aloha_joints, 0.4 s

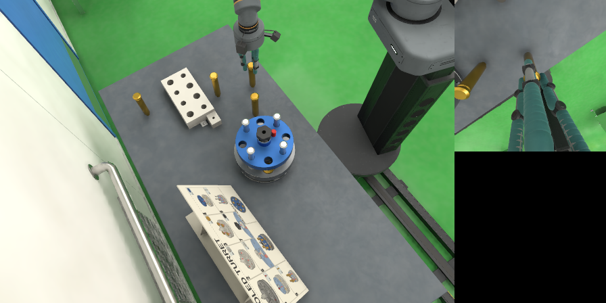R joints 41 -38 48 108 -8 28 -29, 540 -122 124, 0 0 -100, 34 -94 0, 32. Torso joints 873. Base. Camera 729 669 1122, -1 -43 -90, -96 25 -11
[0.720, -0.672, 0.832, 1.892, -0.132, 0.486, -0.506, 0.25, 0.873, 0.000, 0.000, 0.000]

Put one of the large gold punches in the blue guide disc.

[0.720, -0.672, 0.831, 1.893, -0.132, 0.486, -0.506, 0.17, 0.873, 0.000, 0.000, 0.000]
